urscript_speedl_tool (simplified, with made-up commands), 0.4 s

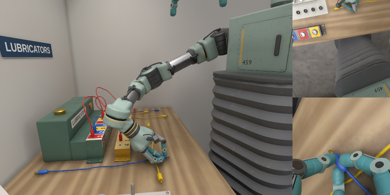R 44 368 569, 63 76 16, -74 65 -18, 11, tips 0 -17 147, 11 -1 142, -13 2 144. L 120 -134 487, 0 100 0, -40 0 92, 142, tips 0 82 147, 71 -41 147, -71 -41 147. Base. Camera 384, -1 23 97, 100 3 0

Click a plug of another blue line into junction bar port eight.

right: speedl(in_tool([0.000, -0.013, -0.017, 0.00, 0.00, 0.00]), a=5)
right: rq_move(255)
right: set_thumb([0.000, 0.000, 0.000])
right: set_index([0.000, 0.000, 0.000])
right: set_middle([0.000, 0.000, 0.000])
left: speedl(in_tool([0.000, 0.000, 0.000, 0.00, 0.00, 0.00]), a=5)
left: rq_move(0)
left: set_thumb([0.000, 0.000, 0.000])
left: set_index([0.000, 0.000, 0.000])
left: set_middle([0.000, 0.000, 0.000])
set_base([0.000, 0.000, 0.000])
